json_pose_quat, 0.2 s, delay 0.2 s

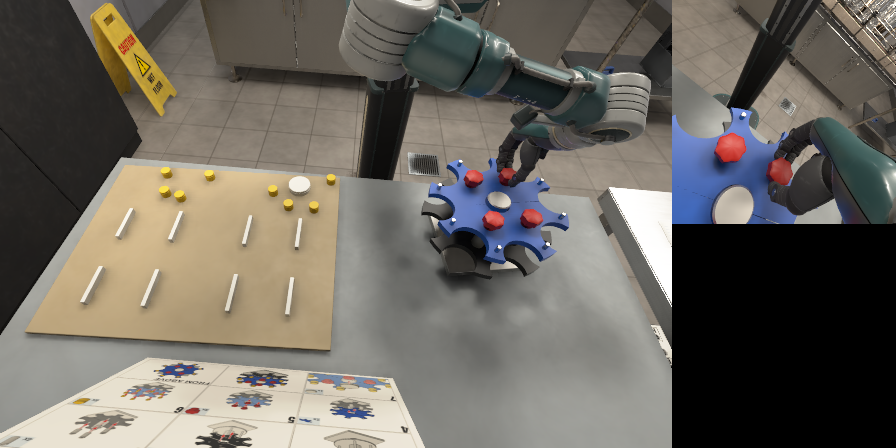R 412 77 155, 9 -3 -100, -98 18 -9, 27, tips 15 24 124, 24 66 125, 6 67 125, -10 40 61, -21 40 55. Base. Camera 808 -357 611, -58 13 -81, 17 98 4
{"arm": {"position": [0.412, 0.077, 0.155], "rotation": [0.026, -0.640, 0.767, -0.039], "gripper": 0.027, "thumb": [0.015, 0.024, 0.124], "index": [0.024, 0.066, 0.125], "middle": [0.006, 0.067, 0.125], "ring": [-0.010, 0.040, 0.061], "little": [-0.021, 0.040, 0.055]}, "base": [0.000, 0.000, 0.000]}

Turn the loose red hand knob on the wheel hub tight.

{"arm": {"position": [0.414, 0.078, 0.155], "rotation": [0.013, -0.241, 0.969, -0.046], "gripper": 0.012, "thumb": [0.018, 0.046, 0.118], "index": [0.022, 0.054, 0.121], "middle": [0.006, 0.056, 0.121], "ring": [-0.010, 0.041, 0.057], "little": [-0.021, 0.040, 0.052]}}
